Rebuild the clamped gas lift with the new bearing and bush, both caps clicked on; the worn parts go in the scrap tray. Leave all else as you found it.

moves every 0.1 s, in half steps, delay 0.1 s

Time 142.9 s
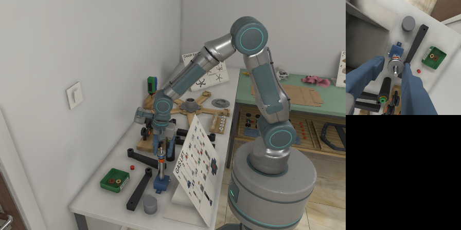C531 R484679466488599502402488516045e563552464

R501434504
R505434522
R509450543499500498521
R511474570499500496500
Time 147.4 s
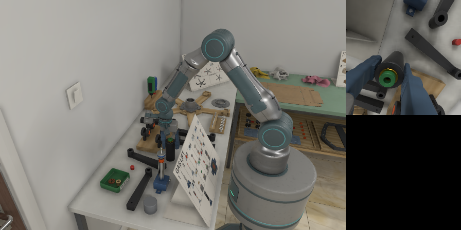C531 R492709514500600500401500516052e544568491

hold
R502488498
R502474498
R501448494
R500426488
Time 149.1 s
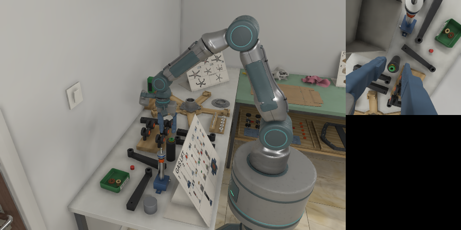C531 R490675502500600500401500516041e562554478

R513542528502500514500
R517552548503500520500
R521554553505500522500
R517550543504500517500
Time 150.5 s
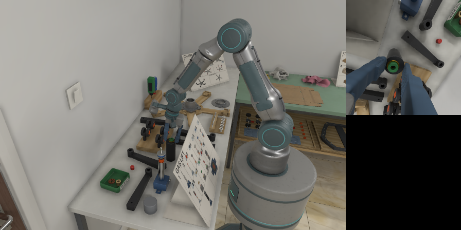C531 R493696514483599503403483516041e557558486

R500498500
R497498499
R496498499
R496498499501500502500
R496498499
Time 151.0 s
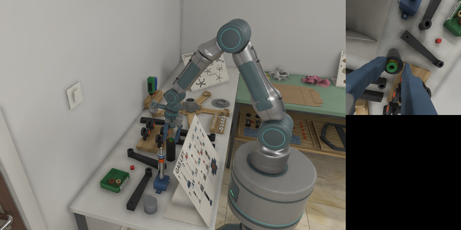C531 R492696514483599503403483516042e557558487

R496498499
hold
hold
hold
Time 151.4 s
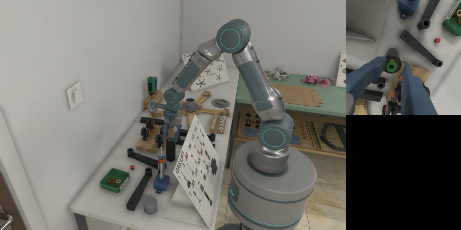C531 R492696514483599503403483516042e556558487

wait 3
R501496497
R501492497
R504482499500500500500
R506474498499500496500
R506468498497500486500
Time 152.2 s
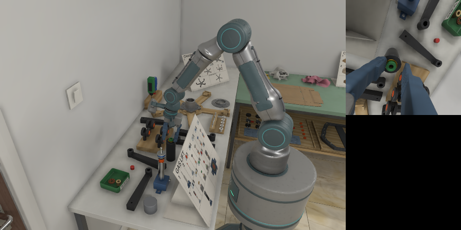C531 R492695514483599503403483516041e557558486

R504468499496500478525
R502472499497500476500
R502480499497500482500
R503488497500500490500
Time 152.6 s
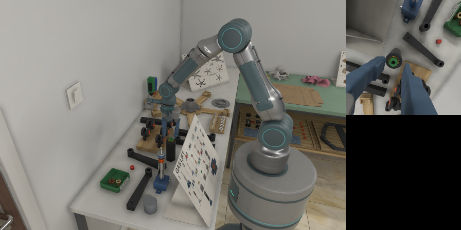C531 R492689514496600500401496516051e557558486

R504494497
hold
hold
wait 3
R502508498
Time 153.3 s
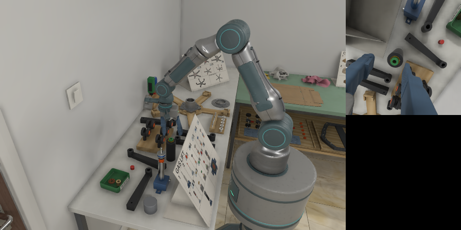C531 R492688514500600500401500516066e556558485

R502522498
R502544498
R502560500
R502564498
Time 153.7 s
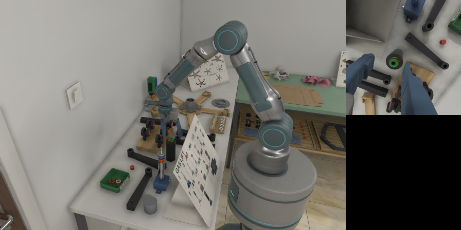C531 R492692514500600500401500516066e553560487

R502558498
R504546497
R506534497
R504522497
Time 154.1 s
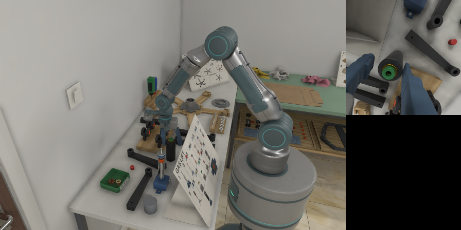C531 R492705514500600500401500516066e546566490

R504512497
R502506500
hold
hold
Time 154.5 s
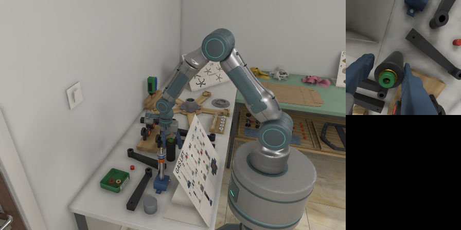C531 R493709514500600500401500516066e544568491

hold
R502496498500500500475
hold
hold
hold
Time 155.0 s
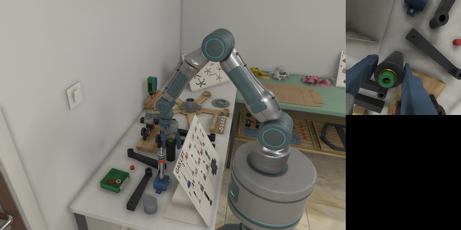C531 R492709514500600500401500516051e544568491

hold
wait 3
R502488498
R502474498
R501448494
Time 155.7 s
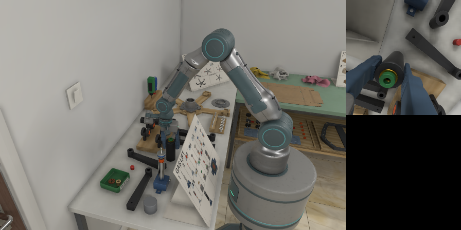C531 R492708514500600500401500516051e544568491

R500426488
R498404474
R494394464
R492392453
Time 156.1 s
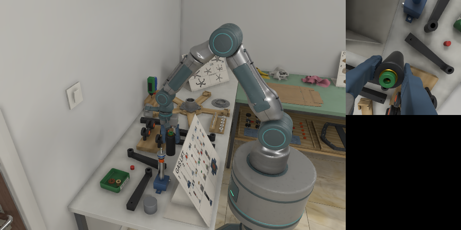C531 R492696512500600500401500516051e552561486

R489396447
R488400441
R488402439
R487404435
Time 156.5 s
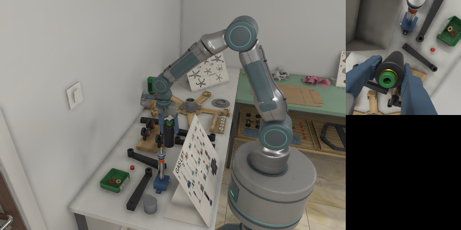C531 R490675502500600500401500516051e562553477

R488406429
R486410425
R485416423
R485426423
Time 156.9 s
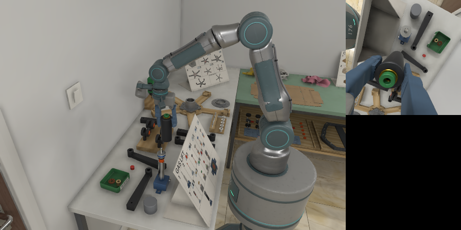C531 R487656488500600501401500516051e571549470

R486438423
R486460429
R488484439
R493518459
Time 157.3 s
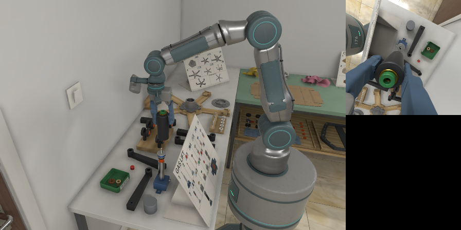C531 R484644473500600501401500516051e573548465

R498542476
R500552490
R501546496
R504532499
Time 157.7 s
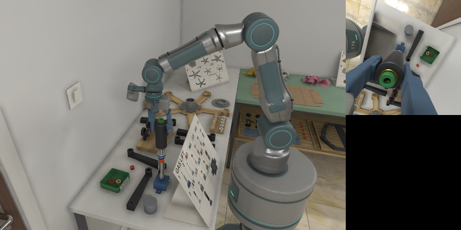C531 R483652467500600500401500516051e570549464

R504516499
R502504500
R502498500
hold
